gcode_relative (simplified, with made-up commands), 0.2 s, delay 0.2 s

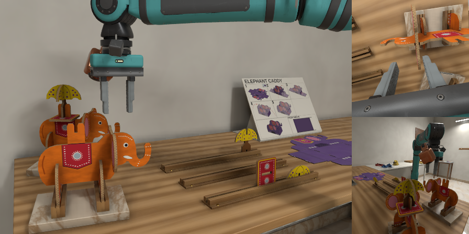R 621 459 234, -1 0 -100, 23 97 0, 44. Camera 19 754 348, 77 -60 -20, -61 -79 2

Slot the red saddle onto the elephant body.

G91 G1 X-15.8 Y-32.6 Z-1.6 A0.0 B0.0 C8.1 S44.4
